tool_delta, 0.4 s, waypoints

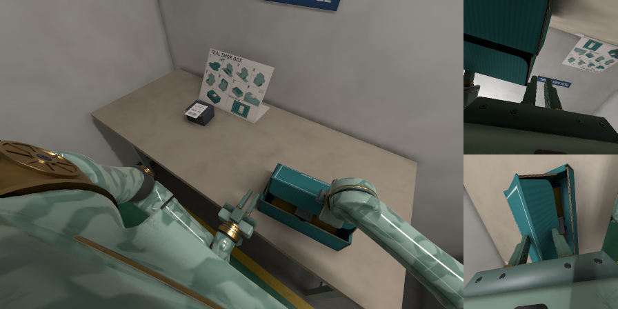R 285 517 243, 24 89 39, -45 46 -76, 45. L 70 553 290, 55 -7 83, -83 4 56, 16. Base. Head 35 50. Camera 1473, 0 76 64, 100 0 0

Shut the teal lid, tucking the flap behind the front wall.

R500536522509500500499 L479566504500500501500 B500500500
